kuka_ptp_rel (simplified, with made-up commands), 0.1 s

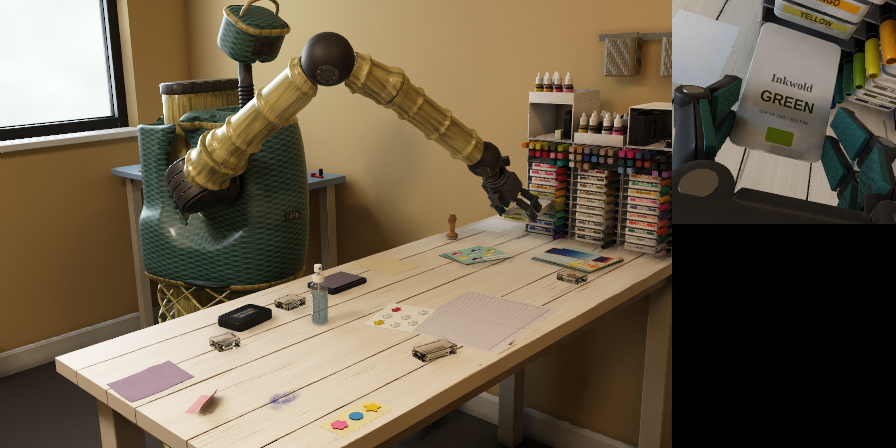R joints 129 -1 49 95 8 -15 -64, 700 346 91, 9 72 -68, 99 -13 0, 83. Torso joints 412. Base. Camera 1524 -1452 542, -61 75 -24, 78 62 -3

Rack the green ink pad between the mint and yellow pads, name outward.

PTP_REL {A1 0.06, A2 -0.30, A3 0.09, A4 -0.25, A5 0.05, A6 0.00, A7 0.18}
GRIP(71.5)
